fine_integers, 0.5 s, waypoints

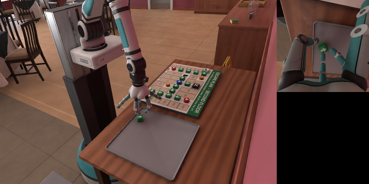R 437 -80 63, 0 1 -100, 78 -63 0, 46, tips 0 -31 147, 112 -37 130, 18 25 146, -18 25 147, -112 -37 129. Base. Camera 956 -676 689, -55 63 -55, 78 61 -9
43692,-7968,6272,-28333,-13455,-53,4583,0,-3079,14671,11240,-3691,12951,1825,2485,14648,-1828,2518,14699,-11239,-3655,12941,0,0,0

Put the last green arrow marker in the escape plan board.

44820,-11001,4917,-29108,-11778,26,4577,0,-3070,14671,11235,-3698,12966,1802,2471,14640,-1818,2509,14703,-11222,-3677,12964,-6,-7,-1
